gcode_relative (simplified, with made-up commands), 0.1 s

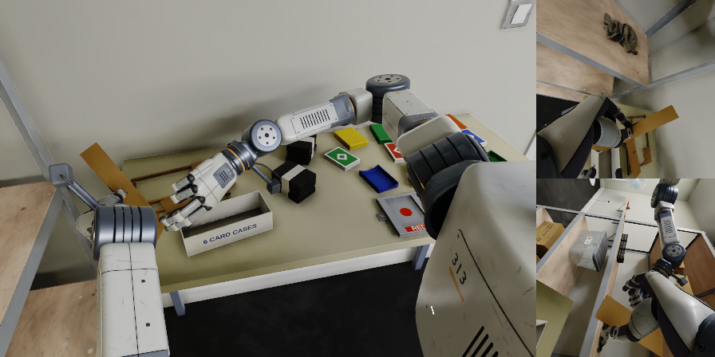R 523 -315 193, 88 4 -47, 6 98 20, 69, tips 15 5 124, 24 89 126, 6 88 125, -10 40 66, -22 39 60. L 617 -301 246, 0 -97 -24, -82 -13 56, 0, tips 15 -41 124, 16 -55 125, 6 -44 67, -10 -41 59, -21 -41 54. Base. Camera 335 188 671, 1 -78 -63, -100 2 -3

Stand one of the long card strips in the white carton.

T1 G91 G1 X0.0 Y0.0 Z0.0 A0.0 B0.0 C0.0 S69.2
T2 G91 G1 X0.0 Y0.0 Z0.0 A0.0 B0.0 C0.0 S0.2
M100 (base) -0.7 -0.8 -0.4
